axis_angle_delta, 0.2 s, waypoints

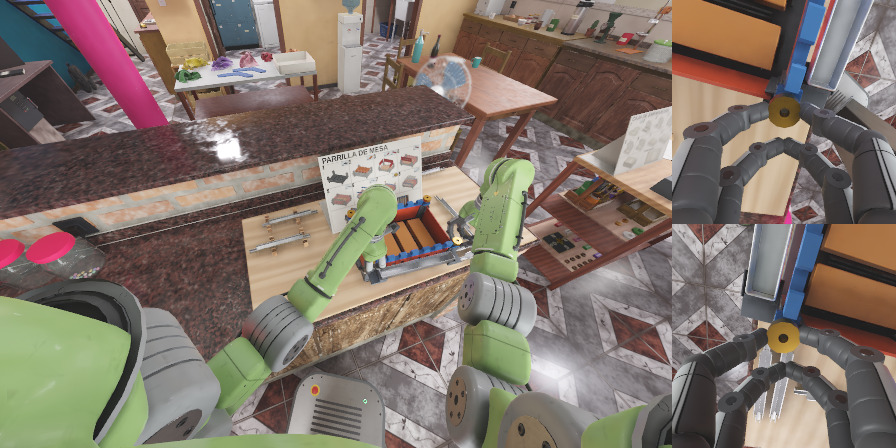R 589 -314 1072, 0 0 -100, 75 66 0, 22, tips 17 -19 146, 18 19 146, -18 6 145, -18 -3 145. L 444 -18 1072, 0 0 -100, -78 -62 0, 21, tips 19 19 146, 18 -19 146, -18 -5 145, -18 5 146. Base. Camera 109 12 1664, 62 11 -78, 17 -99 0

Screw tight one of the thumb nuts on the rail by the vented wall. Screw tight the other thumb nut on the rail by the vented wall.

right position: -0.2 -0.2 0.1; rotation: -0.04 0.00 -1.00 10.5; gripper: 0.7; thumb: 0.1 2.8 -1.4; index: 0.0 -3.8 -2.2; middle: 0.0 -3.5 -2.5; ring: 0.0 3.5 -2.5
left position: 0.2 0.1 0.0; rotation: 0.01 0.01 -1.00 8.5; gripper: 0.6; thumb: -0.1 -2.6 -1.3; index: 0.0 3.8 -2.2; middle: 0.0 3.5 -2.5; ring: 0.0 -3.5 -2.5
base: 0.0 0.0 0.0
